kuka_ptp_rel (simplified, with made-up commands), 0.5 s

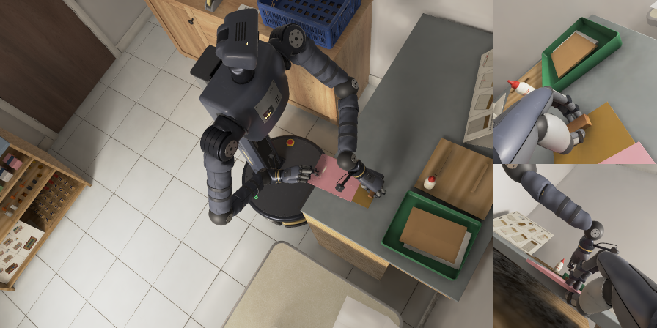R joints 6 38 -93 94 -108 -72 129, 288 -51 807, 77 41 -49, 43 23 87, 6, tips 16 36 124, 24 56 125, 7 57 125, -10 42 56, -22 41 51. L joints 36 11 -68 87 1 -76 70, 533 -14 818, 5 0 -100, -100 -4 -5, 15, tips 15 -32 124, 24 -62 125, 6 -63 124, -10 -42 56, -22 -41 51. Torso joints 770. Base. Camera 717 -478 2454, -40 18 -90, 81 53 -25

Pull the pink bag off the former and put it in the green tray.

R: PTP_REL {A1 -4.40, A2 2.41, A3 -1.70, A4 0.54, A5 -3.27, A6 -5.10, A7 -0.22}
R: GRIP(0.0)
L: PTP_REL {A1 2.16, A2 -4.48, A3 0.28, A4 -6.63, A5 0.76, A6 2.24, A7 -1.65}
L: GRIP(0.3)
